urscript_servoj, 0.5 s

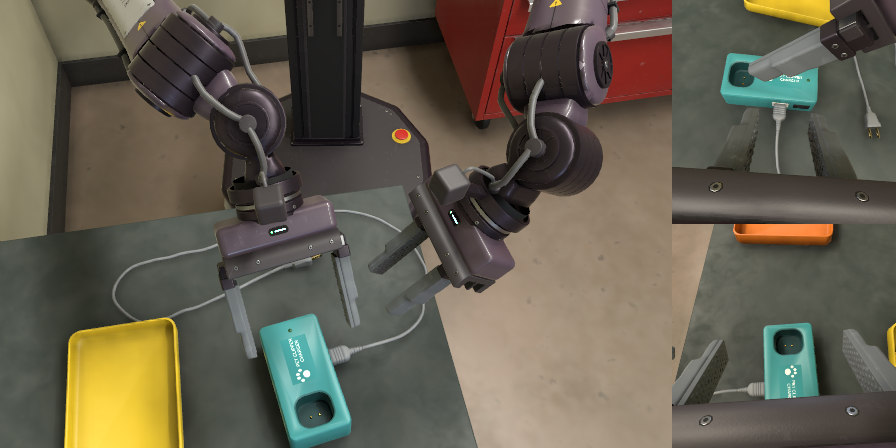R joints 83 7 -53 45 -59 -37 83, 789 -23 154, 66 21 -72, 30 -95 0, 94. L joints 108 17 -124 44 -28 55 82, 740 69 154, 21 -66 -72, -95 -31 0, 40. Torso joints 608. Camera 1090 9 786, -56 1 -83, 1 100 0
servoj([1.4539, 0.1200, -0.9332, 0.7786, -1.0308, -0.6444, 1.4499]) # right
rq_move(37) # right
servoj([1.8810, 0.2898, -2.1624, 0.7726, -0.4936, 0.9515, 1.4285]) # left
rq_move(162) # left
set_torso([0.608])

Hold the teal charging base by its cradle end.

servoj([1.4682, 0.1178, -0.9322, 0.7728, -1.0450, -0.6424, 1.4578]) # right
servoj([1.8911, 0.2860, -2.1604, 0.7659, -0.5061, 0.9610, 1.4255]) # left
set_torso([0.554])
